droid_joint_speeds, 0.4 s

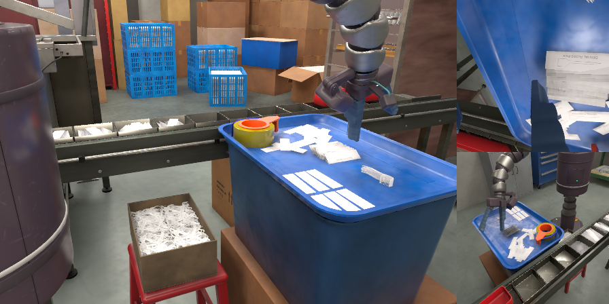R joints 35 32 6 4 27 17 -110, 695 -479 766, 47 -1 -88, -67 65 -37, 108. Torso joints 222. Camera -233 -494 1056, 86 34 -37, 37 -93 1

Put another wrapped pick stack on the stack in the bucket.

[0.04, -0.03, 0.05, -0.03, 0.02, 0.26, 0.22, 0.07, 0.000]
